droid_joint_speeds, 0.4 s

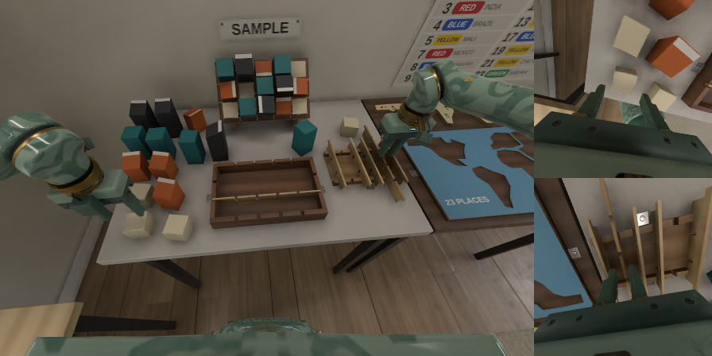R joints 91 47 -95 73 -119 92 -6, 582 -350 68, 0 1 -100, -9 100 1, 21. L joints 90 74 -94 130 -131 98 -146, 378 316 100, 0 1 -100, 14 -99 -1, 62. Torso joints 265. Base. Camera 169 -1 528, 57 0 -82, -1 -100 0

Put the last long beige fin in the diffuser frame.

[-0.04, -0.01, 0.01, -0.01, -0.01, -0.04, 0.02, 0.81, 0.00, 0.00, 0.00, 0.00, 0.00, 0.00, 0.00, 0.44, 0.000, 0.000, 0.000, 0.000]
